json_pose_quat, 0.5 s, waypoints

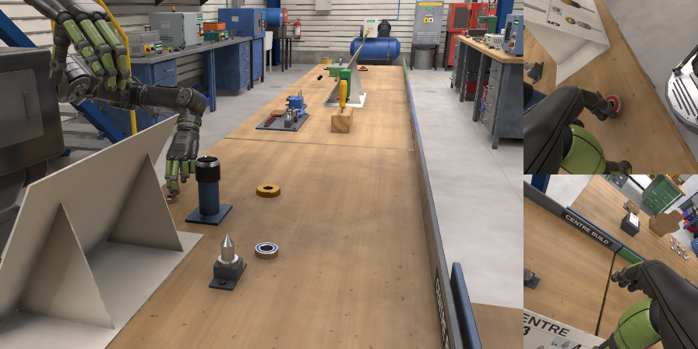R 456 -149 374, 0 0 -100, 100 0 0, 96, tips 15 -12 123, 21 106 124, 4 106 125, -13 107 122, -28 104 102. L 270 337 28, 0 1 -100, -24 97 1, 60, tips 15 -11 125, 24 -83 126, 6 -90 125, -10 -40 66, -21 -39 59. Base. Camera 929 -665 466, -37 87 -33, 92 39 -1
{"right": {"position": [0.456, -0.149, 0.374], "rotation": [0.000, -0.707, -0.707, 0.001], "gripper": 0.096, "thumb": [0.015, -0.012, 0.123], "index": [0.021, 0.106, 0.124], "middle": [0.004, 0.106, 0.125], "ring": [-0.013, 0.107, 0.122], "little": [-0.028, 0.104, 0.102]}, "left": {"position": [0.270, 0.337, 0.028], "rotation": [0.000, 0.120, -0.993, -0.003], "gripper": 0.060, "thumb": [0.015, -0.011, 0.125], "index": [0.024, -0.083, 0.126], "middle": [0.006, -0.090, 0.125], "ring": [-0.010, -0.040, 0.066], "little": [-0.021, -0.039, 0.059]}, "base": [0.000, 0.000, 0.000]}

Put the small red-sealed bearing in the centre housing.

{"right": {"position": [0.456, -0.150, 0.374], "rotation": [0.001, -0.707, -0.707, 0.001]}, "left": {"position": [0.277, 0.301, 0.051], "rotation": [0.001, -0.012, -1.000, -0.006], "thumb": [0.015, -0.009, 0.124], "index": [0.024, -0.084, 0.125], "middle": [0.006, -0.085, 0.126]}}
